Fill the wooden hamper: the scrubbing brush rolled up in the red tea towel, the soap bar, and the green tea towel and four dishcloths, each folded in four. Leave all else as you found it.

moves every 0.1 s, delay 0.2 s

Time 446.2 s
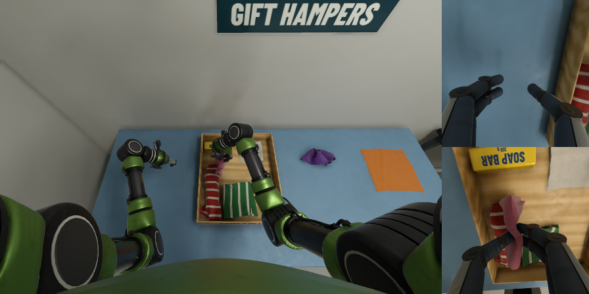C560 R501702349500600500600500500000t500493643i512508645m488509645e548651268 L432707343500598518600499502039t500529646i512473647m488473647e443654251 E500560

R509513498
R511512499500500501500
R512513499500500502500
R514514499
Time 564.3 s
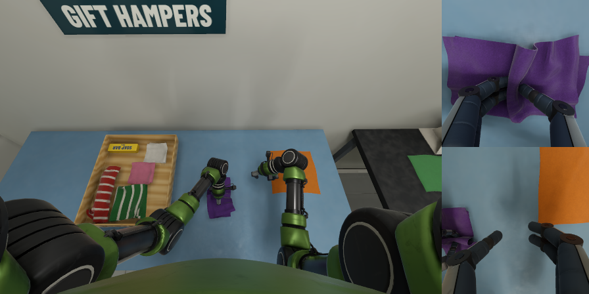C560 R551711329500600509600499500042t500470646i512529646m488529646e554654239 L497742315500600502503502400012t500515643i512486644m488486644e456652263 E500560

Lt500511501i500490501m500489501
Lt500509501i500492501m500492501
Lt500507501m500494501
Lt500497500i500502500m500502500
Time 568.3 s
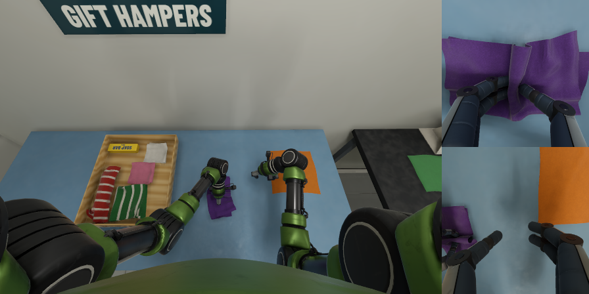C560 R551711329500600509600499500042t500470646i512529646m488529646e554654239 L497742315500600502503502400011t500513642i512485644m488485644e456652263 E500560

Lt500504503i500498502m500498502
R499499498
hold
hold
hold
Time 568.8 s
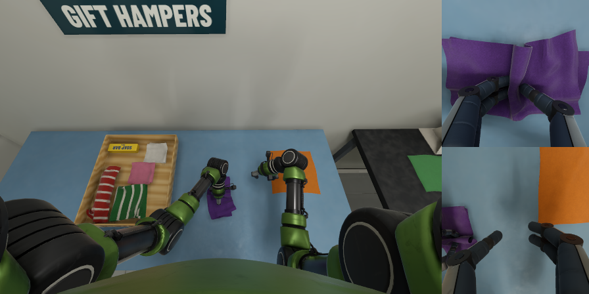C560 R551711329500600509600499500042t500470646i512529646m488529646e554654239 L497742315500600502503502400013t500515644i512485645m488485645e456652263 E500560

hold
L500502499501500500500t500503501i500498501m500498501
Lt500504501i500496501m500497501
L499503499502500500500t500503501i500498501m500498501
Lt500498500i500502500m500501500
L499503498502500500500t500493498i500506499m500505499
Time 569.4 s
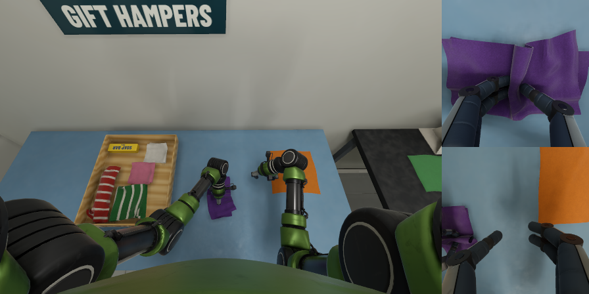C560 R551710329500600509600499500042t500470646i512529646m488529646e554654239 L497742315500600503503502400014t500516644i512485646m488484645e456652263 E500560

L499503498502500500500t500490497i500508498m500508498
L500503498503500500500t500492497i500507498
L500503498504500500500t500494498i500505499m500506499
R500499499 L500502498504500500500i500504499
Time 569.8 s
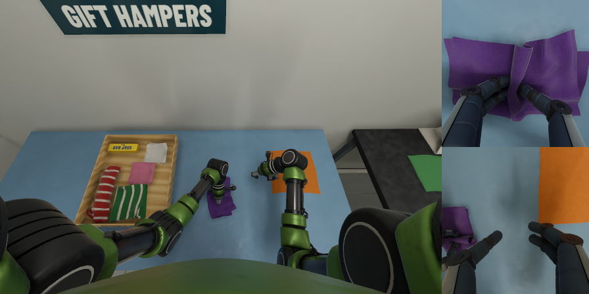C560 R551710329500600509600499500042t500470646i512529646m488529646e554654239 L497742315500600505503505400004t500510642i512489645m488488644e455652262 E500560

L499502498t500495499i500504499m500504499
hold
L499502499501501500500
Li500505499m500505499
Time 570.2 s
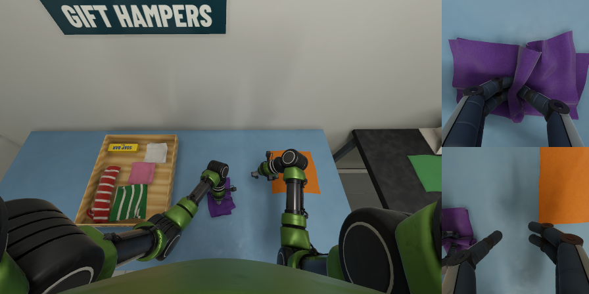C560 R551710329501600509600499500042t500470646i512529646m488529646e554654239 L497742315500600509503509400000t500507642i512492644m488491644e454652259 E500560

Lt500495498
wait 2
L500499499i500505498
L500496499
L500492499m500505498
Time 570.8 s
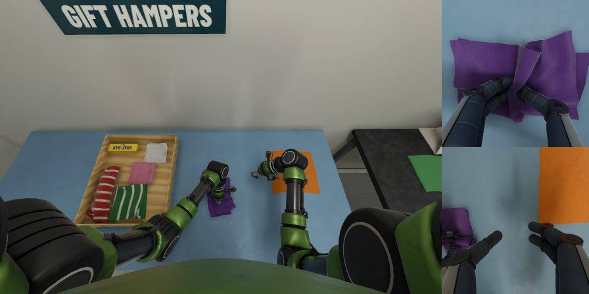C560 R551710329500600509600499500042t500470646i512529646m488529646e554654239 L497742315500599510502510401000t500507642i512492645m488491644e454653259 E500560

L499489499t500494498
L499487499
L499487499i500505498
L500486499501499500500m500506498
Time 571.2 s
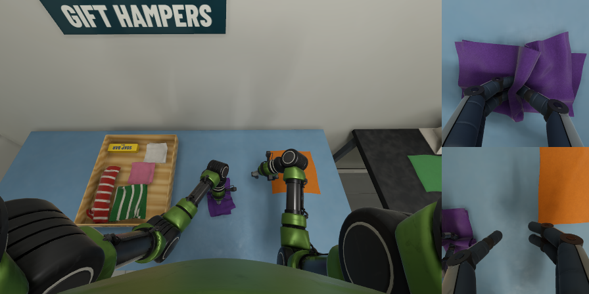C560 R551710329500600509600499500042t500470646i512529646m488529646e554654239 L497740314500600510502510401000t500507642i512492644m488491645e453653258 E500560

L500485499502499500500i500506498
L500484499503500500500
L500484499504500501500
L499483499504500501500t500494497
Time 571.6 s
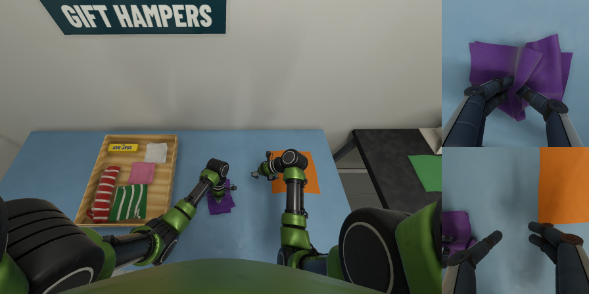C560 R551710329500600509600499500042t500470646i512529646m488529646e554654239 L497735315500599511503511401000t500507642i512492645m488491645e452653256 E500560

L500482499504500500500
L500482498504500500500
L500482498504500500500
L500481498503497500500
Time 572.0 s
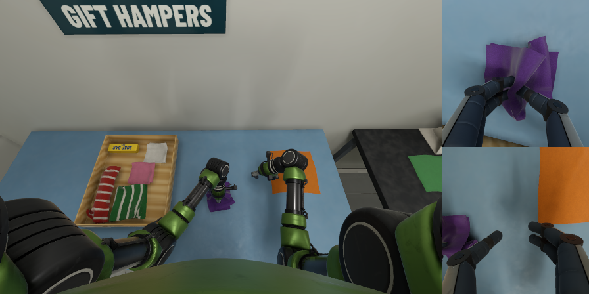C560 R551710329500600509600499500042t500470646i512529646m488529646e554654239 L497728315500599516503516401000t500507642i512492645m488492645e450654253 E500560

L499480499503494499500
L499480499503492498500
L499480498503491498500
L500479498503491498500
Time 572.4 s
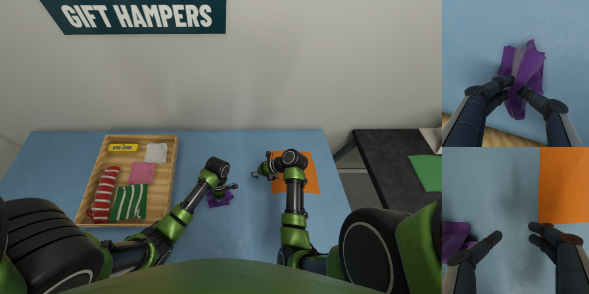C560 R551710329500600509600499500042t500470646i512529646m488529646e554654239 L497722314499598520506520402000t500507642i512492645m488492645e448654250 E500560

L500479498503491499500
L500478498503491499500
L500479498503491499500
L499485498502494499500
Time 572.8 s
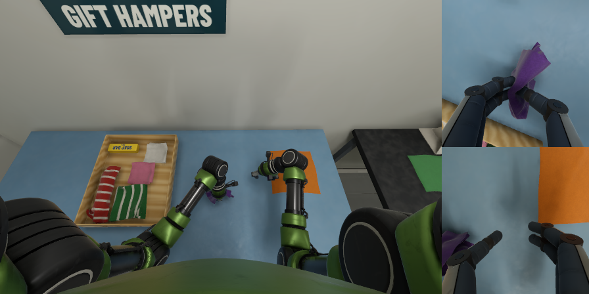C560 R551710329500600509600499500042t500470646i512529646m488529646e554654239 L497714314499597524517523404000t500507642i512492645m488492645e446654246 E500560

hold
hold
hold
hold
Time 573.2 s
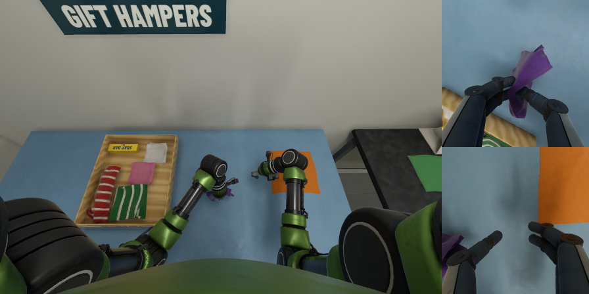C560 R551710329500600509600499500042t500470646i512529646m488529646e554654239 L497709314498597526525526407000t500507642i512492645m488492645e445654245 E500560

hold
hold
L500499499
hold
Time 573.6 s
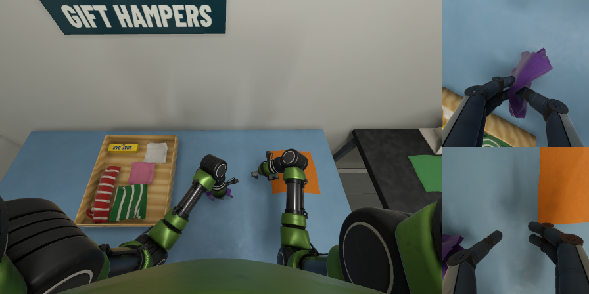C560 R551710329501600509600499500042t500470646i512529646m488529646e554654239 L497709314498597526525526407000t500507642i512492645m488492645e445654245 E500560

hold
hold
hold
hold
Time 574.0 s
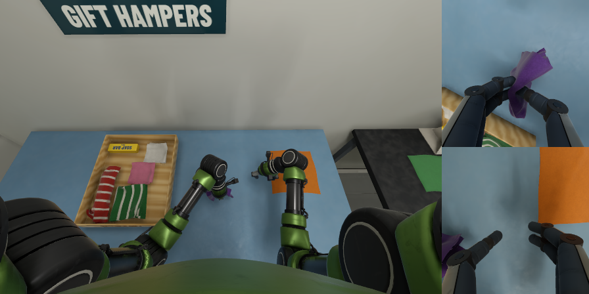C560 R551710329501600509600499500042t500470646i512529646m488529646e554654239 L497708314498597526525526407000t500507642i512492645m488492645e445654245 E500560

hold
hold
hold
hold
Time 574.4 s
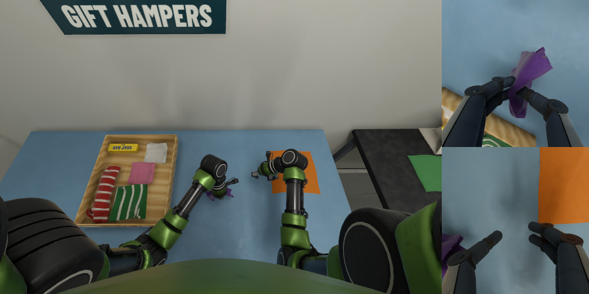C560 R551710329501600509600499500042t500470646i512529646m488529646e554654239 L497708314498597526525526407000t500507642i512492645m488492645e445654245 E500560

hold
hold
hold
hold
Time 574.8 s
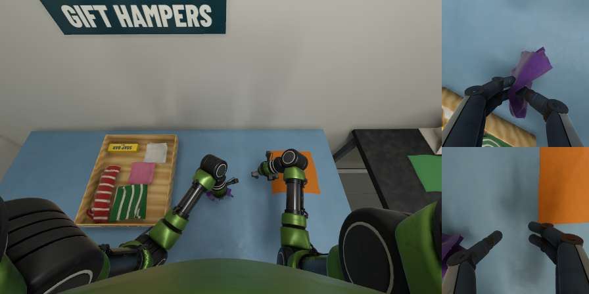C560 R551710329501600509600499500042t500470646i512529646m488529646e554654239 L497708314498597526525526407000t500507642i512492645m488492645e445654245 E500560

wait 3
L499495502500494499500
L498490505499488498500
L496487507498483497500
L494487507498482497500
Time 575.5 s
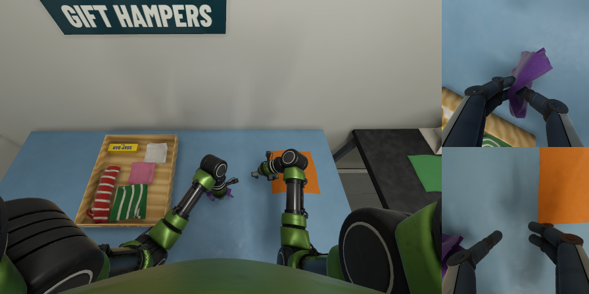C560 R551710329501600509600499500042t500470646i512529646m488529646e554654239 L497708314498597526527526407000t500507642i512492645m488492645e445654245 E500560

L492487507498482497500
L490487508498483497500
L489487508498483497500
L488487508498483497500
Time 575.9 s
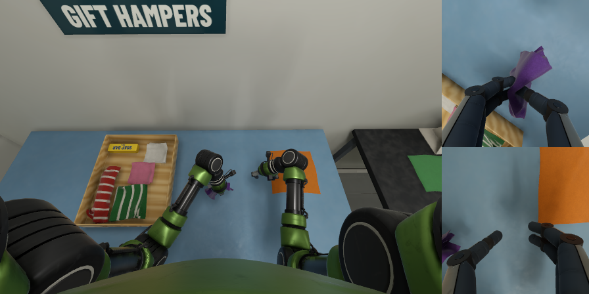C560 R551710329500600509600499500042t500470646i512529646m488529646e554654239 L495703317496597523547522415000t500507642i512492645m488492645e445654245 E500560

L488488508498482497500
L486489508498482497500
L486489508498482497500
L485488508498483497500
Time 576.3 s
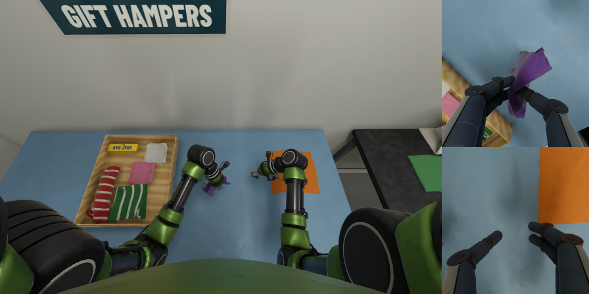C560 R551710329500600509600499500042t500470646i512529646m488529646e554654239 L491699320495598519566517427000t500507642i512493645m488492645e445654245 E500560

L484489508499485497500
L483489509501486497500
L481490509502487497500
L479489509502488497500
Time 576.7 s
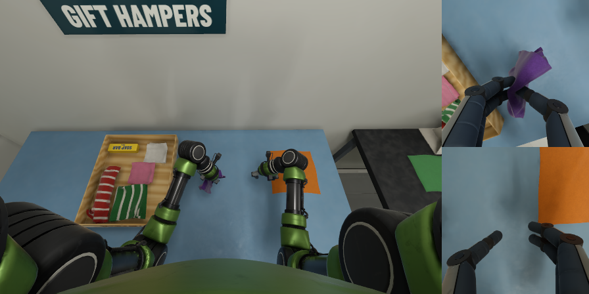C560 R551710329500600509600499500042t500470646i512529646m488529646e554654239 L486695324496599516580513442000t500507642i512493645m488492645e445654245 E500560

L477489509502488497500
L475490509503488497500
L473490509503488497500
L471491509502488497500
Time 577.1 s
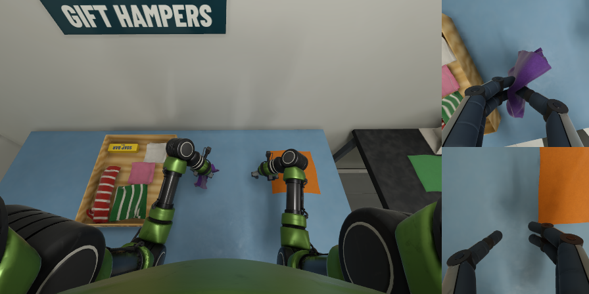C560 R551710329500600509600499500042t500470646i512529646m488529646e554654239 L479691327497599517589510456000t500507642i512493645m488492645e445654244 E500560

L470490510502488497500
L468491510502488497500
L466491510503487497500
L464491510503487497500
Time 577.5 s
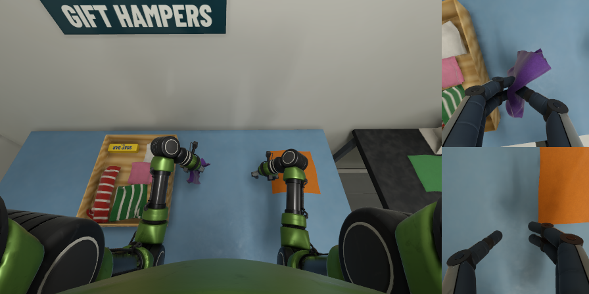C560 R551710329500600509600499500042t500470646i512529646m488529646e554654239 L468688331499598519595507470000t500507642i512493645m488492645e445654242 E500560

L463491510503488497500
L462491511502488497500
L461492511502488497500t500494498
L462493511502488497500
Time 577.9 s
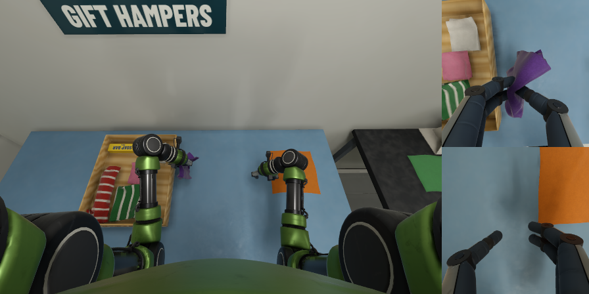C560 R551710329500600509600499500042t500470646i512529646m488529646e554654239 L456685335500598522599503486000t500507642i512493645m488492645e445654243 E500560

L474494507502492498500
L487497502m500506498
Li500506498
Lt500494497
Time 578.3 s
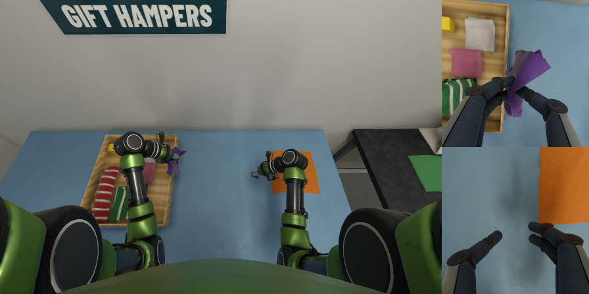C560 R551710329501600509600499500042t500470646i512529646m488529646e555654239 L443682339501597524600499500000t500506643i512492645m488492645e445654246 E500560

L501499499t500493497
hold
hold
L500499499i500507497m500507497
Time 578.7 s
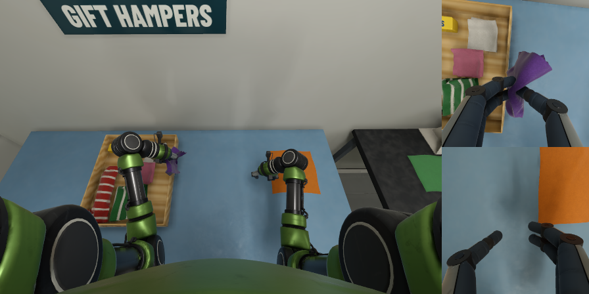C560 R551710329501600509600499500042t500470646i512529646m488529646e554654239 L442682339501597525600499501000t500506643i512493645m488492645e445654246 E500560

hold
hold
R500500499
R500505499e500505501 L500504499e500505501
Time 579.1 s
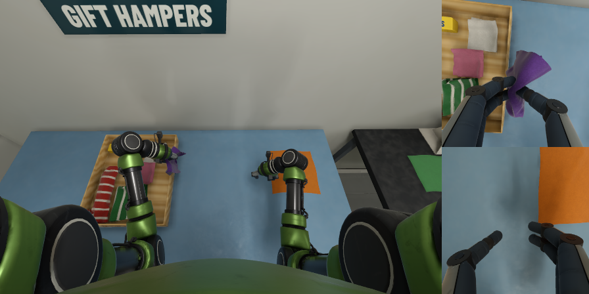C560 R551710329501600509600499500042t500470646i512529646m488529646e555654239 L442682339501597525600499500000t500506643i512493645m488492645e445654246 E500560

R500513499e500514501 L500513499e500514501
R500521499e500522501 L500521499e500522501
R500523499e500525501 L500524499e500525501
R500520500e500522501 L500520499e500522501
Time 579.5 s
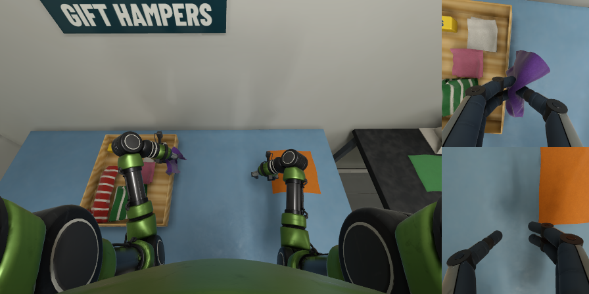C560 R551711329501600509600499500042t500470646i512529646m488529646e554654239 L442682339500597525600499500000t500506643i512493645m488492645e445654246 E500560

R500513499e500514501 L500513499e500514501
hold
hold
hold
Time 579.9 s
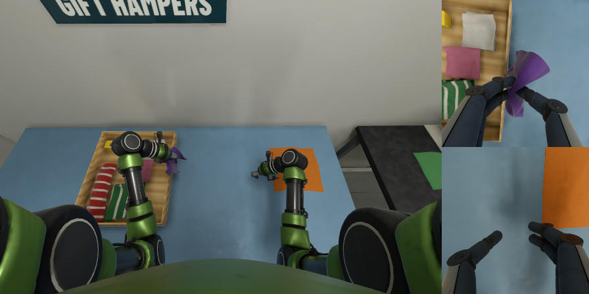C560 R551710329501600509600499500042t500470646i512529646m488529646e555654239 L442682339501597525600499500000t500506643i512493645m488492645e445654246 E500560

hold
hold
hold
hold
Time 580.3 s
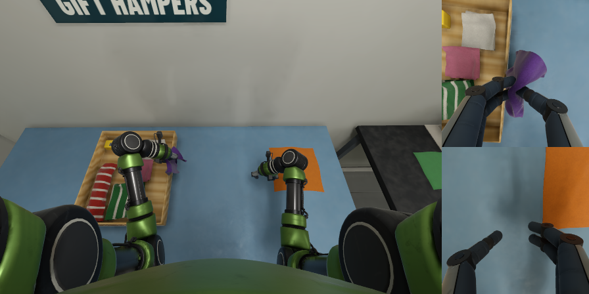C560 R551710329501600509600499500042t500470646i512529646m488529646e554654239 L442682339501597525600499500000t500506643i512493645m488492645e445654246 E500560

hold
hold
hold
hold
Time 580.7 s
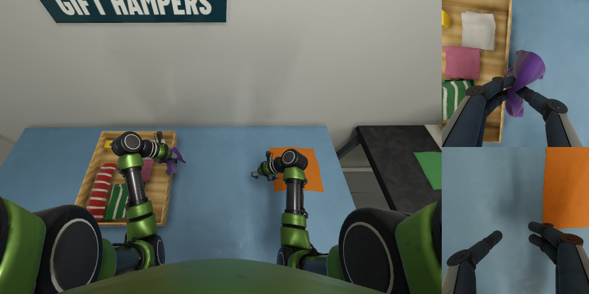C560 R551711329501600509600499500042t500470646i512529646m488529646e555654239 L442682339501597525600499500000t500506643i512493645m488492645e445654246 E500560

hold
hold
hold
hold
